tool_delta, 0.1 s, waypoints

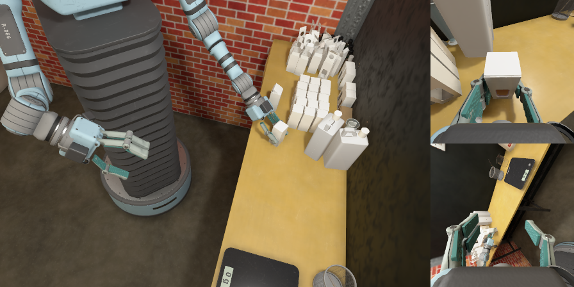R -170 575 341, 81 57 -9, -58 79 -19, 90. L 260 851 631, 60 57 -56, -68 0 -73, 39. Camera 890, 3 82 57, 100 -3 0

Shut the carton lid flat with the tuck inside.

R500500500500499499500 L500500500500500500497
